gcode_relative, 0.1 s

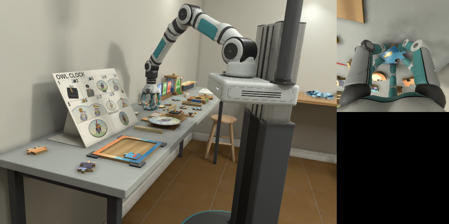R 440 -481 15, 0 0 -100, 45 -89 0, 51, tips 0 -32 147, 31 -11 146, 20 28 147, -20 28 147, -31 -11 146. Base. Camera 403 1184 388, -5 -97 -23, -100 3 6

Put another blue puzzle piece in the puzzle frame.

G91 G1 X-0.1 Y0.3 Z4.8 A0.0 B0.1 C0.2 S36.0
